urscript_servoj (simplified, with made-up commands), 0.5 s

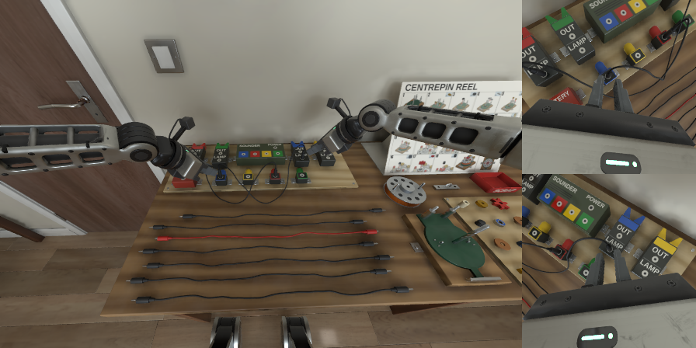R joints 85 49 -97 89 91 -42 -10, 572 -173 100, 41 44 -80, 74 -67 2, 18. L joints 93 56 -110 114 69 -38 23, 484 151 93, 44 -41 -80, -70 -71 -2, 18. Torso joints 411. Base. Head 0 47. Camera 120 0 464, 68 0 -73, 0 -100 0
right: servoj([1.4770, 0.8545, -1.6923, 1.5601, 1.5967, -0.7360, -0.1759])
right: rq_move(212)
left: servoj([1.6197, 0.9784, -1.9257, 1.9862, 1.2021, -0.6648, 0.3938])
left: rq_move(213)
set_torso([0.411])
set_base([0.000, 0.000, 0.0000])
set_head([-0.0016, 0.8193])

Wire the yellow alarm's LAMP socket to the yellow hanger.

right: servoj([1.7712, 0.7917, -1.7784, 1.6044, 1.6202, -1.2967, -0.2790])
left: servoj([1.9020, 0.8032, -1.9432, 1.9576, 1.5617, -1.2083, 0.1090])
